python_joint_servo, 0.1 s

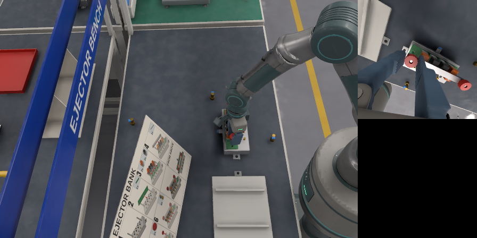R joints 15 28 125 1 26 144, 456 -108 109, 2 0 -100, 34 -94 0, 28. Torso joints 269. Base. Camera 469 580 1227, 15 -54 -83, -98 -18 -6
arm.servo_j([0.254, 0.492, 2.178, 0.019, 0.453, 2.520])
arm.gripper.move(0.028)
torso.move(0.269)
base.move(0.000, 0.000, 0.000)

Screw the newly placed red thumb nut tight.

arm.servo_j([0.258, 0.490, 2.182, 0.016, 0.463, 2.799])
arm.gripper.move(0.018)
